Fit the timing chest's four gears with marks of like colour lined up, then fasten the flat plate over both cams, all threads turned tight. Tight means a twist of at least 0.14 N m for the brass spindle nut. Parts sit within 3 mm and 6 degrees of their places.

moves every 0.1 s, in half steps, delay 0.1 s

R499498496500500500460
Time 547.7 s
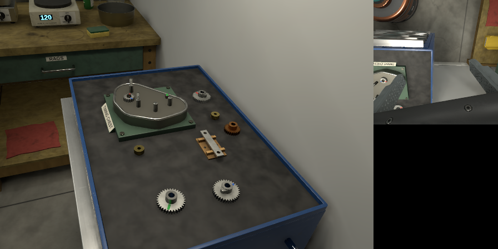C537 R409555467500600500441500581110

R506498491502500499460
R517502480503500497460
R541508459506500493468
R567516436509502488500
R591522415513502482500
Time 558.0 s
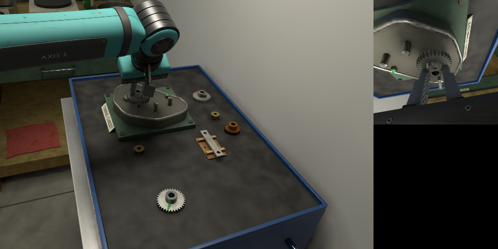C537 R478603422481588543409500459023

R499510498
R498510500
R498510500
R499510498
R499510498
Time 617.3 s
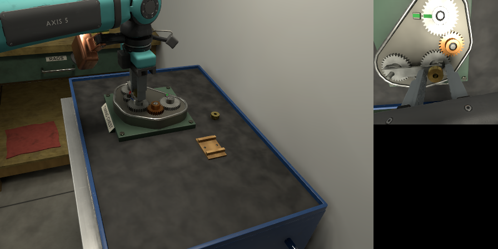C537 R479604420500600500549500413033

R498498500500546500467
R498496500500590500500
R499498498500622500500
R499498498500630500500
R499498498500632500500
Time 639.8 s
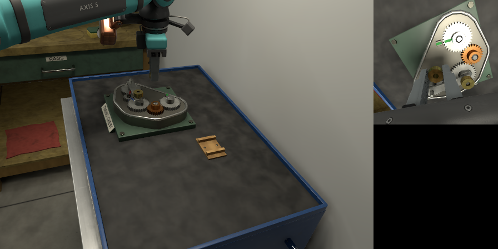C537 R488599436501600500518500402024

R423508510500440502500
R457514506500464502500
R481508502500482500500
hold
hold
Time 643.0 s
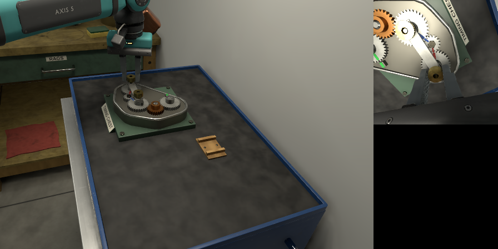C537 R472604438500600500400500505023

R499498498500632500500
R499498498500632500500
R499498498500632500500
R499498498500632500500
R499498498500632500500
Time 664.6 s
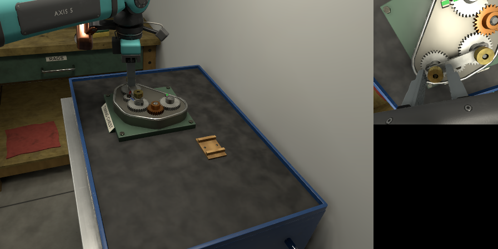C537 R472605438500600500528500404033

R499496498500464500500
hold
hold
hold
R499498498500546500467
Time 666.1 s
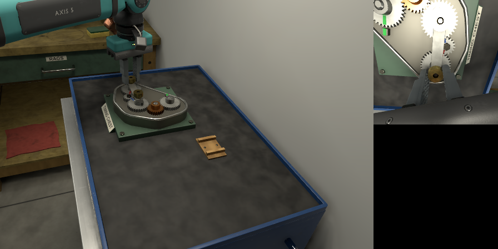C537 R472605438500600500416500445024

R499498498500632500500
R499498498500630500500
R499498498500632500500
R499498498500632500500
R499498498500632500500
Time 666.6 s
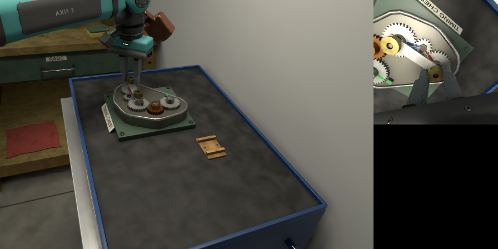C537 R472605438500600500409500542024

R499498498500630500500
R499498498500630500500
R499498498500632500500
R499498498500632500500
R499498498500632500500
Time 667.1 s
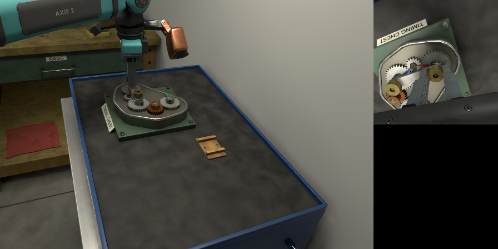C537 R472605438500600500487500599024

R499498498500630500500
R499498498500630500500
R499498498500624500500
R499498498500616500500
R499498498500602500500
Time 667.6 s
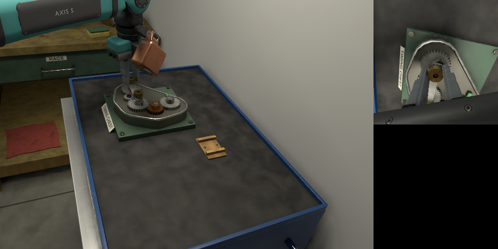C537 R472605438500600500576500565024

R499498498500590500500
R499498498500578500500
R499498498500568500500
R499498498500546500500
hold
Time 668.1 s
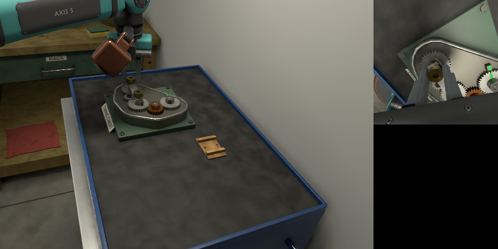C537 R472605438500600500600500504023

hold
hold
hold
R499498498500502500512
hold
hold
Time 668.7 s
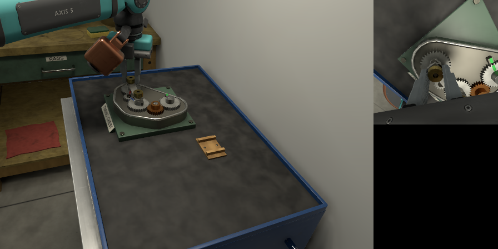C537 R472605438500600500600500494029

hold
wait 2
R500486500498484501500
R497472497492462500500
R487450486484430498500
R472432472477402492500
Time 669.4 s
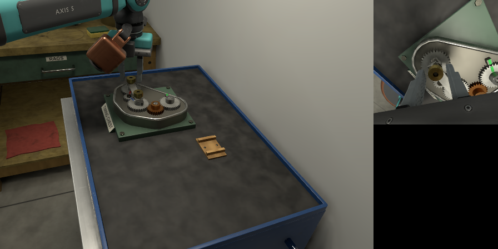C537 R472603438500600498600500502035

R458420461474384488500
R450422453475378484535
R448430450478376480500
R448438450481376475500
R454448454486376472500
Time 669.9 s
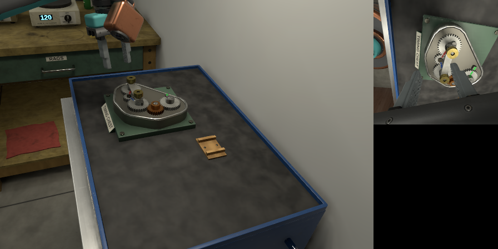C537 R464588431516598486566500575060

R457458458493376469500
R462468462499376469500
R465476467505376470500
R472488472508382477500
R478500480508390485500
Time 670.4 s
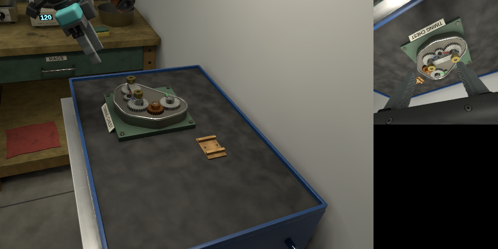C537 R454580422541590510476500597070

R487506486508408492500
R493508494505426495500
R497504497504452499500
R498502500
R499500498502492500500
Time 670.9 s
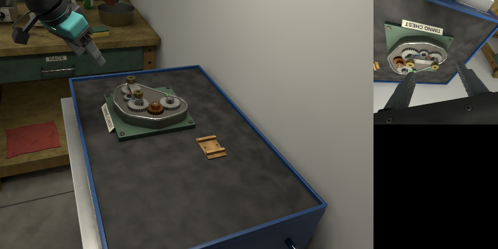C537 R451581420531587539421501561070

R499498498
hold
hold
hold
hold
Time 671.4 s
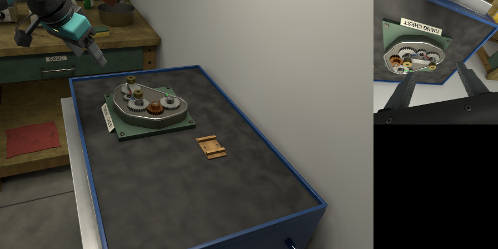C537 R452581420529587541419500559070

hold
hold
hold
hold
hold
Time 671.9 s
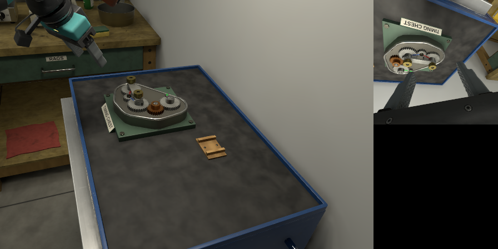C537 R451581420529587541419500559070

done
